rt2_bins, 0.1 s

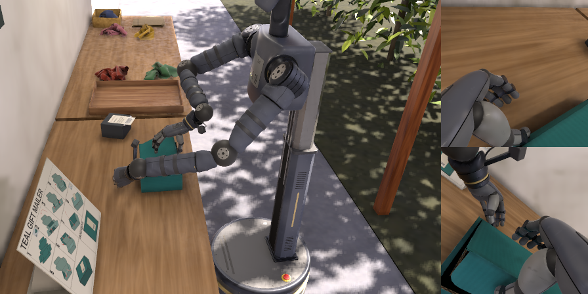R 475 47 140, 25 0 -97, 97 1 25, 76, tips 15 0 124, 22 91 125, 3 91 125, -12 92 121, -27 92 108. L 627 74 52, -30 -67 -67, -95 21 22, 48, tips 15 -16 124, 21 -79 125, 3 -79 125, -13 -80 122, -27 -82 110. Base. Camera 563 1480 1062, -18 -83 -53, -98 18 5

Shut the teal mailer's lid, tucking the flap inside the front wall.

0 128 128 128 128 128 128 95 128 128 128 128 128 128 128 128 128 128 128 128 128 128 128 128 128 128 128 128 128 118 128 128 128 128 128 128 128 128 128 128 128 128 128 128 128 128 128 128
